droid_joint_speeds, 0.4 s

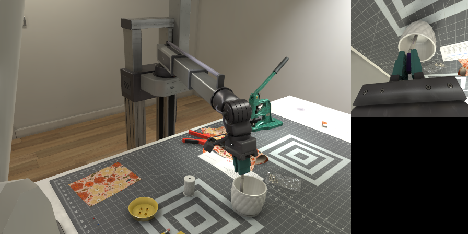R joints 22 209 209 7 -78 -97, 849 -305 170, 23 3 -97, -93 28 -22, 10. Torso joints 638. Base. Camera 1274 -920 663, -71 57 -41, 62 78 3

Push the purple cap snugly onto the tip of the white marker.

[-0.05, 0.027, 0.027, -0.16, -0.27, 0.05, 1.00, 0.001, 0.000, 0.000, 0.000]
